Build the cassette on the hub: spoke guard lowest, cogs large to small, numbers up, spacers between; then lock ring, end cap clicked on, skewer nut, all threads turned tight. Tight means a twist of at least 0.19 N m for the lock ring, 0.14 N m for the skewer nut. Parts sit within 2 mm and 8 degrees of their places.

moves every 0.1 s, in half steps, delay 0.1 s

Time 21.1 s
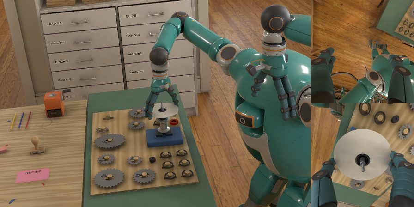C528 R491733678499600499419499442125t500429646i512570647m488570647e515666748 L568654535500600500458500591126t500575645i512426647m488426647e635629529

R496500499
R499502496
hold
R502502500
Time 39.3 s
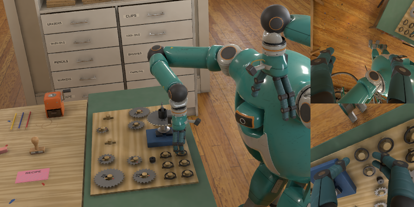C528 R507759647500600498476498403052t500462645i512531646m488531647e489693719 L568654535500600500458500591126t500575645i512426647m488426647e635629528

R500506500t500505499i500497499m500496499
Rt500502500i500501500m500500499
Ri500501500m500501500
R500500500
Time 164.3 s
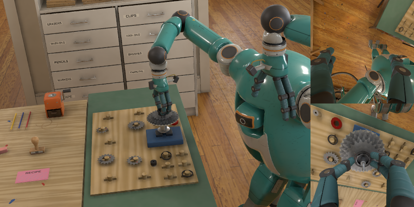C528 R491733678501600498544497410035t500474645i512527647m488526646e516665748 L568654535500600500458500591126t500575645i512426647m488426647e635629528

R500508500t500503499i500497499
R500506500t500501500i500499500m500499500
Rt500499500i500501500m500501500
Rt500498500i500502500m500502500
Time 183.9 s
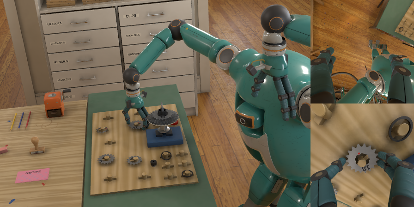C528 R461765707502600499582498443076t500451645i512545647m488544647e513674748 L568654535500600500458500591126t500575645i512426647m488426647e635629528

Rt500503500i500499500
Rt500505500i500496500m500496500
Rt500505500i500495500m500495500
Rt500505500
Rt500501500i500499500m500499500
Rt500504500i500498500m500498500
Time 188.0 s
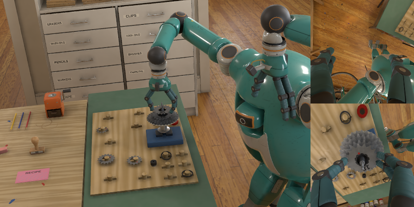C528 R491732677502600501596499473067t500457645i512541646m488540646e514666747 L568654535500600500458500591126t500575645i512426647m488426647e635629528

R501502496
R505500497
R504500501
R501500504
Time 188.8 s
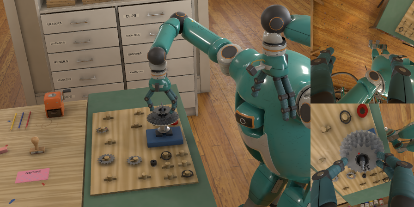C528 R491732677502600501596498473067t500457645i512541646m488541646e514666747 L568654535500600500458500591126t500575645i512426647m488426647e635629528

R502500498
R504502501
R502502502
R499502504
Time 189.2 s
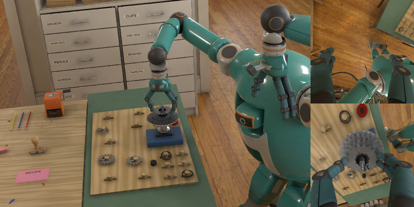C528 R491732677502600501596499473067t500457645i512541646m488540646e514666746 L568654535500600500458500591126t500575645i512426647m488426647e635629528

R500504502
R500506500
R500508500
R500510500t500506500i500495500m500495500
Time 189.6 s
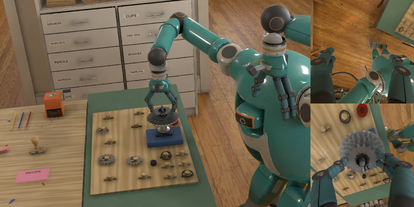C528 R491733677502600501596499473067t500457645i512541646m488540646e514666746 L568654535500600500458500591126t500575645i512426647m488426647e635629528

Rt500502500i500498500m500498500
Rt500499500i500501500m500501500
Rt500498500i500502500m500502500
Rt500497500i500504500m500504500
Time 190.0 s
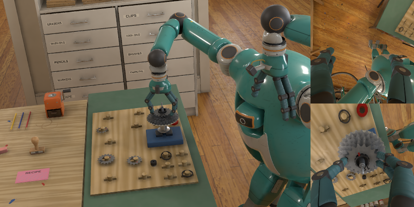C528 R491734677502600501596498473069t500455645i512542646m488541646e513666746 L568654535500600500458500591126t500575645i512426647m488426647e635629528

Rt500497500
Rt500498500i500503500m500504500
Rm500502500
hold
R500498500
hold
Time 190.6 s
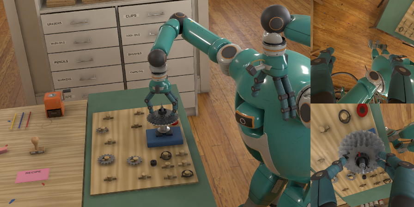C528 R491734677502600501596499473076t500453645i512545646m488546646e513666746 L568654535500600500458500591126t500575645i512426647m488426647e635629528

R500498500
hold
hold
hold
R500484500
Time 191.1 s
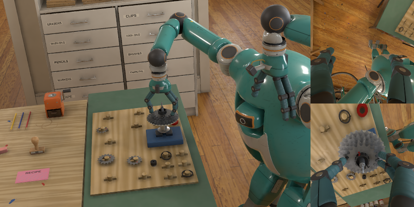C528 R491734677502600501596499473076t500453645i512545646m488546646e514666746 L568654535500600500458500591126t500575645i512426647m488426647e635629528

R500466498t500504500i500496500m500495500
R501446494500506500500t500512500i500488500m500488500
R506436483500514500500t500512500i500488500m500488500
R514446454500522500500t500501500i500499500m500499500
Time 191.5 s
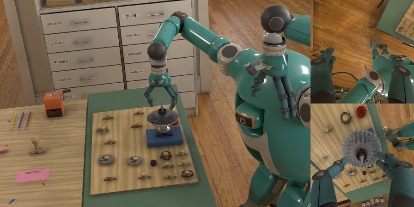C528 R491725676501600501595499469063t500459645i512539647m488539646e514665746 L568654535500600500458500591126t500575645i512426647m488426647e635629528

R522466423500526500500t500504500i500497500m500496500
R529494402500530498500i500497500m500497500e419524420
R533518390498534498500t500503500i500497500m500497500e417526401
R535538391498534500500t500506499i500495499m500495499e425532398
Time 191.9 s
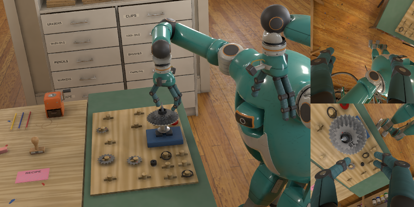C528 R496720659502600500587499450053t500464645i512535647m488534646e501668735 L568654535500600500458500591126t500575645i512426647m488426647e635629529

R534554397498536500500t500501500i500499500m500499500e436540395
R530564404498536500500t500505500i500497500m500497500e450540398
R531574409498536500500t500500501i500500501m500500501
R529576410498536500500
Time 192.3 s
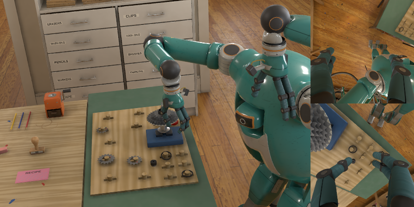C528 R503732636502600499570498429047t500468645i512532646m488532646e486676711 L568654535500600500458500591126t500575645i512426647m488426647e635629528

R528580414498534500500m500501500
R525584421498532500500t500499500
R523582431498530502500
R516570454498520502500
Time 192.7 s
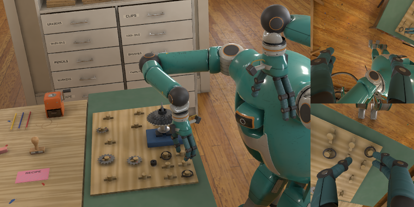C528 R509750617502600498550498414048t500467646i512533647m488532647e481688690 L568654535500600500458500591126t500575645i512426647m488426647e635629528

R507552475498510500500
R502534490
R500520498
R500510500
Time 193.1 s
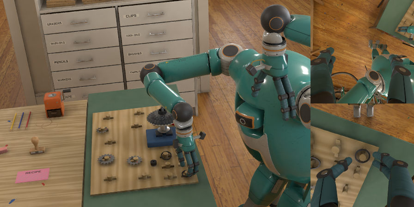C528 R511760612502600498544497410049t500467646i512533647m488532646e482697682 L568654535500600500458500591126t500575645i512426647m488426647e635629528

hold
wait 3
R500502500
R500506500
R500508500
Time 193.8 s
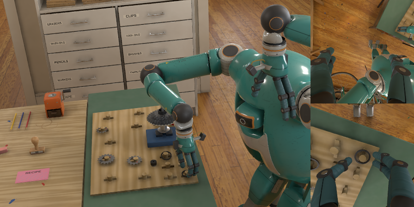C528 R511761612502600498544497410049t500467646i512533647m488532646e482698682 L568654535500600500458500591126t500575645i512426647m488426647e635629528

R500508500
R500508500500500502500
R500508500
R502508500
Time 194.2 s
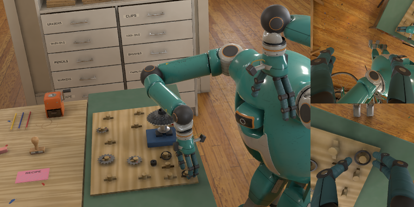C528 R511763612501600497544497410049t500467646i512533647m488532646e482699682 L568654535500600500458500591126t500575645i512426647m488426647e635629528

R500510502
R500510502
R500508500
R500508500
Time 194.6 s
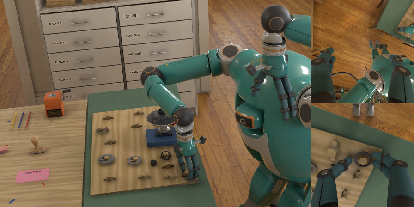C528 R511765612501600497544497410049t500467646i512533647m488532646e482700682 L568654535500600500458500591126t500575645i512426647m488426647e635629528

R500500500
hold
hold
hold
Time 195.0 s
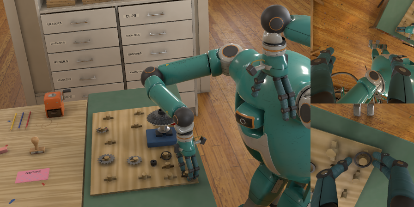C528 R511765612501600498544498410049t500466646i512533647m488532646e482700682 L568654535500600500458500591126t500575645i512426647m488426647e635629528

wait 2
R500498500t500501500i500499500
Rt500505499i500496499m500497500
Rt500507499i500494499m500495500
Rt500507499i500494499m500494500
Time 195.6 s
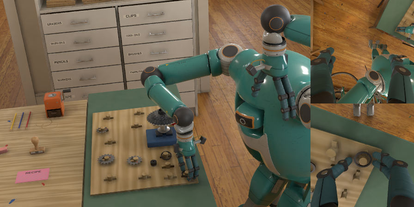C528 R511765612501600497544497410047t500468646i512532647m488532646e482700682 L568654535500600500458500591126t500575645i512426647m488426647e635629528

Rt500504500i500495500m500495500
Rt500503500i500496500m500495500
Rt500501500i500499500m500499500
Rt500505499i500498499m500497499
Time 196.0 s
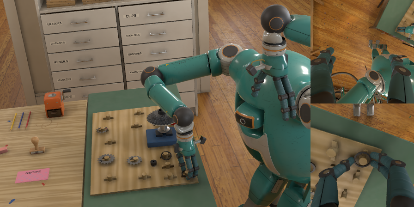C528 R511765612501600497544497410036t500473645i512526646m488526647e482700682 L568654535500600500458500591126t500575645i512426647m488426647e635629528

Rt500506499i500497499m500497499
Rt500507498i500495499m500495499
hold
hold
hold
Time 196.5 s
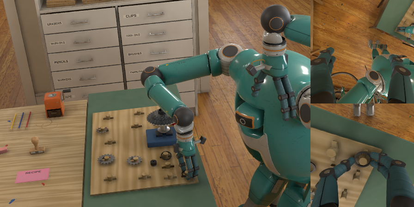C528 R511765612501600497544497410035t500474645i512527646m488526646e482700682 L568654535500600500458500591126t500575645i512426647m488426647e635629528

R500482500
R500460502
R495432513
R490412530
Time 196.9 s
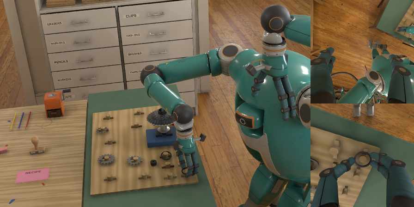C528 R511761613501600497544497410035t500474645i512527646m488526646e482697682 L568654535500600500458500591126t500575645i512426647m488426647e635629528

R482406556
R475408579500500498500
R470416592
R467424597
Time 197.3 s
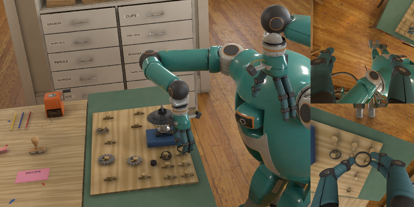C528 R507741624501600497544497410035t500474645i512527646m488526646e482685696 L568654535500600500458500591126t500575645i512426647m488426647e635629528

R466430601
R466434603e555446616
R465438607e568450612
R465444607e580454605
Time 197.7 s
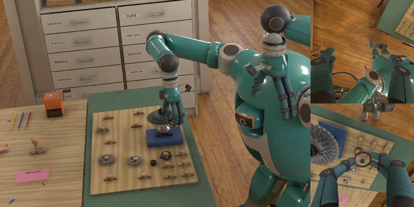C528 R500725647501600497544497410035t500474645i512527646m488526646e491673722 L568654535500600500458500591126t500575645i512426647m488426647e635630528

R465462607
R466482601
R475516581
R483544554
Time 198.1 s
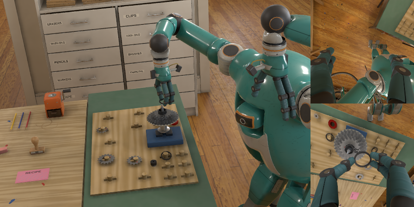C528 R493716670501600497544497410035t500474645i512527646m488526646e511665743 L568654535500600500458500591126t500575645i512426647m488426647e635629528

R490558527
R498558510
R500542502
R500524500
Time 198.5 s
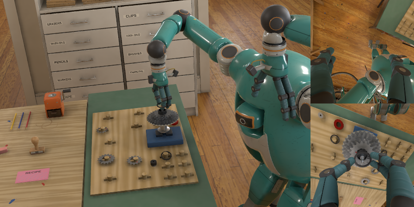C528 R491727677502600497544497410035t500474645i512527646m488526646e517664748 L568654535500600500458500591126t500575645i512426647m488426647e635629528

hold
hold
hold
hold
hold
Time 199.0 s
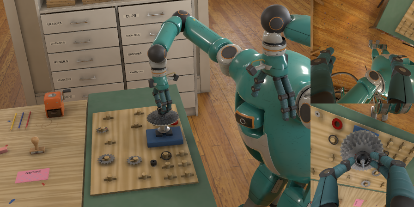C528 R491730677501600498544497410035t500474645i512527646m488526646e516664748 L568654535500600500458500591126t500575645i512426647m488426647e635629528

R498504498
R498506498
R500504502
hold
R500502502
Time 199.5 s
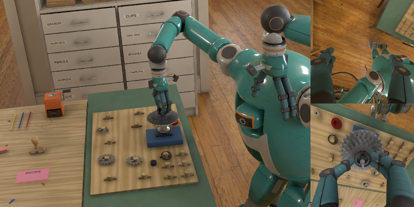C528 R491731677501600497544497410035t500474645i512527646m488526646e516665748 L568654535500600500458500591126t500575645i512426647m488426647e635629528

hold
R498500498
hold
R502500498
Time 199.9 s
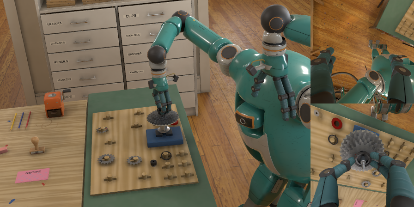C528 R491731677501600497544497410035t500474645i512527646m488526646e516665748 L568654535500600500458500591126t500575645i512426647m488426647e635629528

R504502501
R502502502
R497500504
R496500501
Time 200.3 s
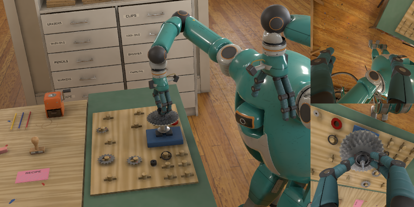C528 R491732677501600497544497410035t500474645i512526646m488526646e516665748 L568654535500600500458500591126t500575645i512426647m488426647e635629528

R498502498
hold
R502502498
hold
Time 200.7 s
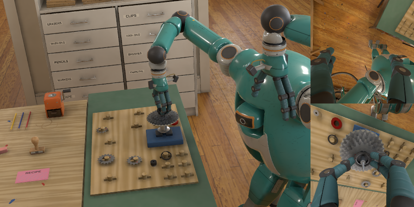C528 R491732677501600498544497410035t500475645i512527646m488526647e516665748 L568654535500600500458500591126t500575645i512426647m488426647e635629528

R502502502
R500504502
R498506500t500504499i500496499m500497499
Rt500501500i500499500m500499500
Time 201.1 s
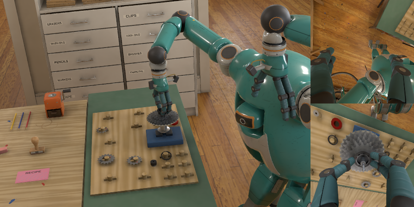C528 R491732678501600498544497410035t500474645i512526646m488526647e516665748 L568654535500600500458500591126t500575645i512426647m488426647e635629528

Rt500499500i500501500m500501500
R500500500t500498500i500502500m500502500
Rt500497500i500503500m500503500
hold
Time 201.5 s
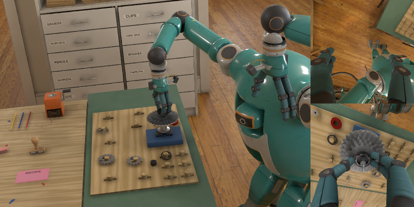C528 R491733677501600498544497410038t500473645i512528646m488527647e516665748 L568654535500600500458500591126t500575645i512426647m488426647e635629528

Ri500501500
hold
Rt500499500
hold
R500498500t500499500
Rt500499500
Rm500501500
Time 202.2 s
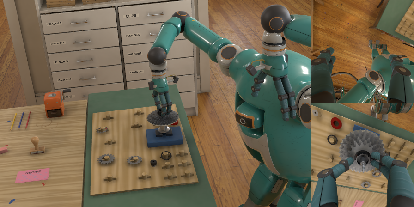C528 R491733677501600498544497410042t500470645i512530646m488529647e516665748 L568654535500600500458500591126t500575645i512426647m488426647e635629528

hold
Rt500499500i500501500
R500498500t500495501i500504500m500504500
R500484500t500487501i500513500m500512500
R498468500t500486500i500514500m500514500
R493450496500496500500
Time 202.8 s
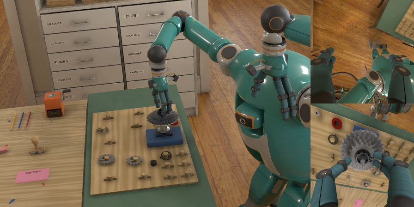C528 R491730677501600497544497410057t500462646i512536647m488536647e516665748 L568654535500600500458500591126t500575645i512426647m488426647e635629528

R482440488500492500500
R453450472500488500500t500498500m500502500
R425472458502484500500
R409500448502480500500e425534437
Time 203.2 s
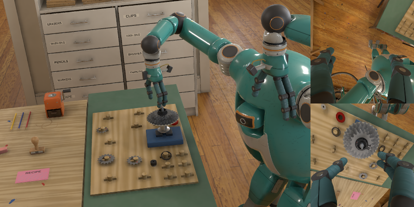C528 R483719673501600497550497414072t500455645i512544646m488544647e512665745 L568654535500600500458500591126t500575645i512426647m488426647e635629528

R403524445500478500500e430536432
R405544445500478500500e437540430
R409558448502478502500e445542429
R412566451501478504500
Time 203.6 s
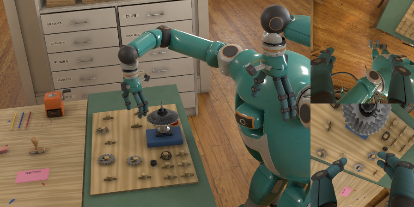C528 R462725661503600498564497423073t500454645i512544646m488544647e496674730 L568654535500600500458500591126t500575645i512426647m488426647e635630528

R416576454500480502500
R420580454500480502500
R423582457500478502500
R429584460499478504500
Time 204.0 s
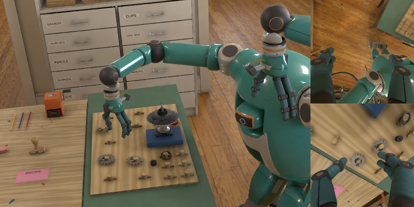C528 R444741651503600498575497434073t500454645i512544646m488544647e487684714 L568654535500600500458500591126t500575645i512426647m488426647e635629528

R438584466501482504500
R455572478502488502500
R474554488500494502500
R489536496
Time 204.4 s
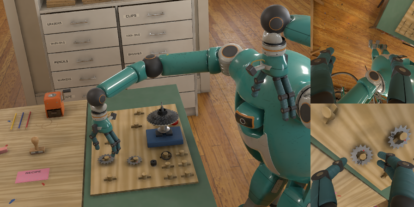C528 R432757645503600499582497444073t500454645i512544646m488544647e483694698 L568654535500600500458500591126t500575645i512426647m488426647e635629528

R498522500
hold
hold
hold
